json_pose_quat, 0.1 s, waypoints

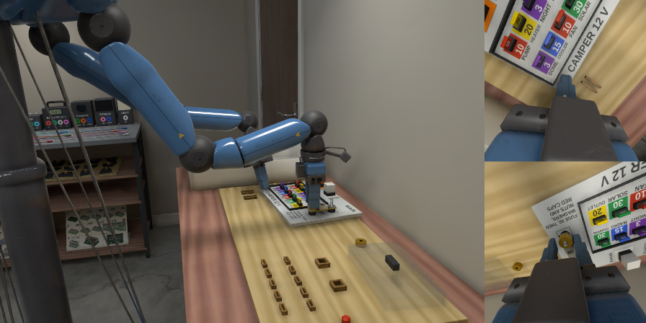R 519 -451 69, 0 0 -100, 61 79 0, 35. L 563 -204 44, -3 -37 -93, -99 10 -1, 0. Base. Camera -293 -1116 497, 62 74 -28, 76 -65 -4
{"right": {"position": [0.519, -0.451, 0.069], "rotation": [0.000, 0.325, 0.946, 0.003], "gripper": 0.035}, "left": {"position": [0.563, -0.204, 0.044], "rotation": [0.140, 0.657, -0.729, 0.129], "gripper": 0.000}, "base": [0.000, 0.000, 0.000]}

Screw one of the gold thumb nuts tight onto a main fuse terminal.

{"right": {"position": [0.520, -0.451, 0.066], "rotation": [0.002, 0.331, 0.944, 0.000], "gripper": 0.000}, "left": {"position": [0.562, -0.205, 0.034], "rotation": [0.140, 0.661, -0.726, 0.127]}}
